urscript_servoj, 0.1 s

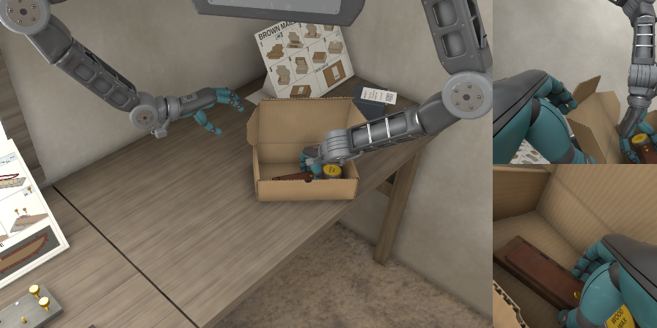R joints -25 33 -56 90 121 28 -100, 117 -109 17, 1 1 -100, 87 49 2, 47, tips 15 16 124, 21 78 125, 4 77 125, -13 77 121. L joints -49 54 -37 107 -1 44 2, 69 122 225, 31 -66 -69, -35 59 -73, 71, tips 15 -4 125, 21 -89 125, 4 -89 125, -13 -90 121. Torso joints 652. Base. Camera -967 -103 966, 75 13 -65, 17 -98 1
servoj([-0.4428, 0.5784, -0.9840, 1.5765, 2.1166, 0.4868, -1.7447]) # right
rq_move(131) # right
set_thumb([0.015, 0.016, 0.124]) # right
set_index([0.021, 0.078, 0.125]) # right
set_middle([0.004, 0.077, 0.125]) # right
set_ring([-0.013, 0.077, 0.121]) # right
servoj([-0.8615, 0.9442, -0.6429, 1.8678, -0.0137, 0.7706, 0.0282]) # left
rq_move(68) # left
set_thumb([0.015, -0.004, 0.125]) # left
set_index([0.021, -0.089, 0.125]) # left
set_middle([0.004, -0.089, 0.125]) # left
set_ring([-0.013, -0.090, 0.121]) # left
set_torso([0.652])
set_base([0.000, 0.000, 0.0000])

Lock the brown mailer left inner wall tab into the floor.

servoj([-0.4490, 0.5646, -0.9748, 1.5491, 2.0623, 0.4724, -1.7020]) # right
rq_move(170) # right
set_thumb([0.016, 0.036, 0.121]) # right
set_index([0.021, 0.067, 0.124]) # right
set_middle([0.004, 0.070, 0.124]) # right
set_ring([-0.013, 0.074, 0.121]) # right
servoj([-0.7095, 0.9098, -0.7068, 1.8295, -0.0140, 0.8458, 0.1946]) # left
rq_move(67) # left
set_base([0.000, 0.000, 0.0002])
